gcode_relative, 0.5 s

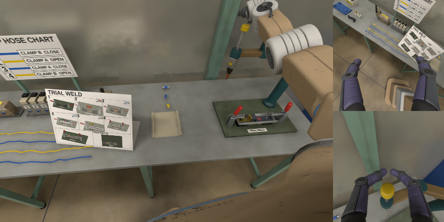R 624 -763 1343, 61 -68 -41, -74 -67 0, 6, tips 0 -11 146, 0 11 146. L 326 444 1421, 68 1 -73, 20 -96 17, 126, tips 0 75 146, 0 -74 147. Base. Head -28 50. Camera 82 -37 1627, 57 -30 -77, -47 -88 0

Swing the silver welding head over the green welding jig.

T1 G91 G1 X1.4 Y-1.4 Z-11.6 A0.0 B0.0 C0.0 S5.7
T2 G91 G1 X0.3 Y-0.1 Z0.0
